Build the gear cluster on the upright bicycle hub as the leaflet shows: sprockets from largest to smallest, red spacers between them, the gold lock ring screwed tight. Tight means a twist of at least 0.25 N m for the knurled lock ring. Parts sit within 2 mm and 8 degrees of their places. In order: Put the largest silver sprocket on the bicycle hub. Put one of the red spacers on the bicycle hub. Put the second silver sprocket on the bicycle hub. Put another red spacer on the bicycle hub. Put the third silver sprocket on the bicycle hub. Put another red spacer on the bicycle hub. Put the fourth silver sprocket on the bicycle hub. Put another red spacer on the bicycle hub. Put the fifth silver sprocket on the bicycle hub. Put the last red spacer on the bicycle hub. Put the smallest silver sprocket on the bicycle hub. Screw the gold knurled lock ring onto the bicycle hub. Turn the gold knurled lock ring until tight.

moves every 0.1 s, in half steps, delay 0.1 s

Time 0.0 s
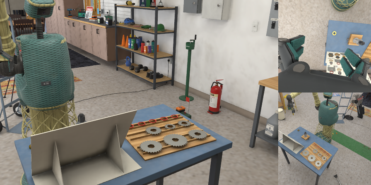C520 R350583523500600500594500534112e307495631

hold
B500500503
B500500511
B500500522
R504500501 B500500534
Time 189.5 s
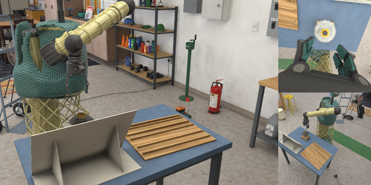C520 R425618564500600500405499468070e482521662

hold
hold
hold
hold
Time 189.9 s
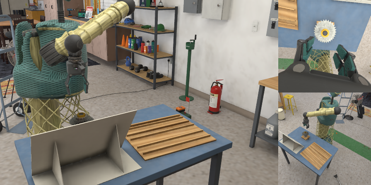C520 R425618564500600500405499467070e482521662

hold
hold
hold
hold
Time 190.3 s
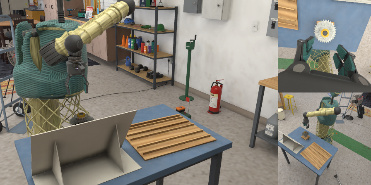C520 R425618564500600500405499467070e482521662

done
